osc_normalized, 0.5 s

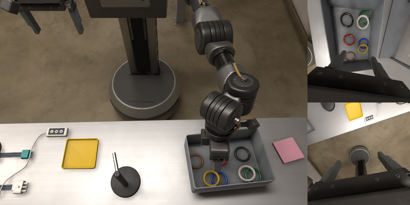R 518 -98 382, 0 0 -100, 0 -100 0, 110. L 764 346 129, 19 12 -97, 98 -6 18, 74. Camera 972 208 799, -49 -8 -87, -6 100 -5

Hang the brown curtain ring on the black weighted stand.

[0.000, 0.000, 0.000, 0.000, 0.000, 0.000, -1.00, -0.091, -0.010, -0.034, -0.203, 0.249, 0.283, -0.35]
